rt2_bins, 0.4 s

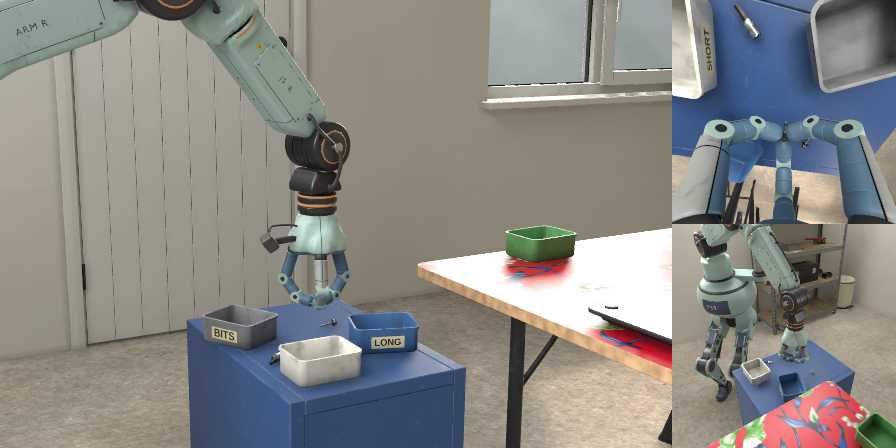R 339 472 54, -1 0 -100, -45 90 0, 6, tips 0 -11 131, 10 6 131, -10 5 131. Camera 774 -868 487, -28 94 -21, 96 29 0

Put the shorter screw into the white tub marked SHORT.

0 150 59 127 129 128 165 255 128 128 128 128 128 128 128 128 128
